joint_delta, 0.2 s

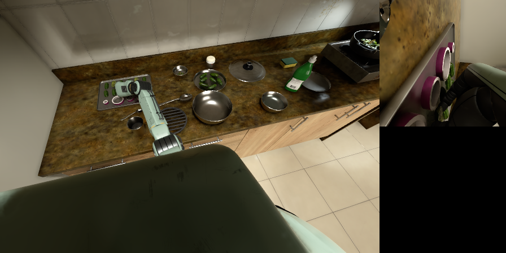R joints -101 43 56 35 -46 -104, -157 818 869, 6 79 -61, -100 9 3, 9, tips 19 36 149, 21 76 150, 8 52 88, -14 48 78. Torso joints 560. Base. Head 76 58. Camera 47 67 1526, 13 52 -85, 97 -24 0

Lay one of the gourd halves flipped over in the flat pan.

R500501507495493507491t501506499i501495499m500500496r500500496 B500500500
